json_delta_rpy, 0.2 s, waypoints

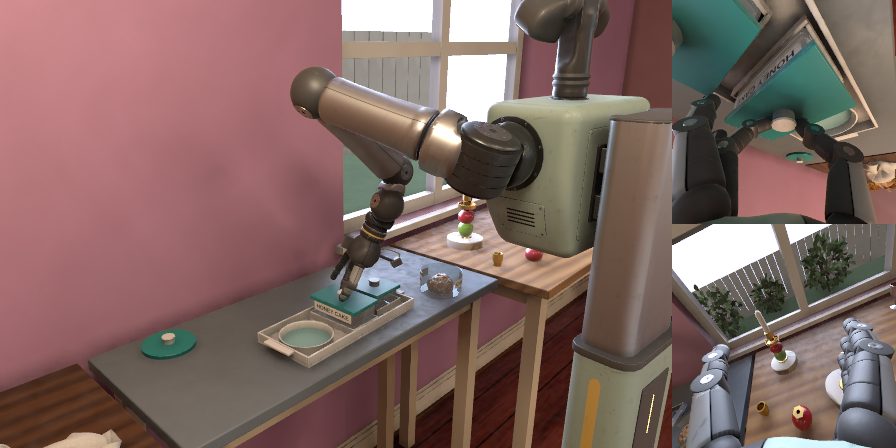R 317 -521 274, 100 -4 -7, -6 -95 -30, 126, tips 0 -75 145, 23 74 147, 0 74 147, -23 74 147. L 433 235 85, 27 33 -90, -78 63 0, 22, tips 0 21 144, 23 -77 145, 0 -19 145, -23 -78 145. Base. Camera -482 1011 631, 74 -61 -30, -64 -77 -1

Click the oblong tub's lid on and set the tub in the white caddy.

{"right": {"position": {"x": -0.6, "y": -0.1, "z": 0.2}, "index": {"index_x": 0.0, "index_y": -0.1, "index_z": 0.0}, "middle": {"middle_x": 0.0, "middle_y": -0.1, "middle_z": 0.0}, "ring": {"ring_x": 0.0, "ring_y": -0.1, "ring_z": 0.0}}, "left": {"position": {"x": 3.1, "y": -4.0, "z": -3.4}, "rotation": {"roll": 1.2, "pitch": 1.4, "yaw": -0.5}, "grip": 0.06, "thumb": {"thumb_x": 0.0, "thumb_y": -17.0, "thumb_z": -7.0}, "index": {"index_x": 0.0, "index_y": 0.1, "index_z": 0.1}, "middle": {"middle_x": 0.0, "middle_y": 25.1, "middle_z": -11.0}, "ring": {"ring_x": 0.0, "ring_y": 0.7, "ring_z": 0.2}}, "base": {"forward": 0.0, "left": 0.1, "turn_left": 0.0}}
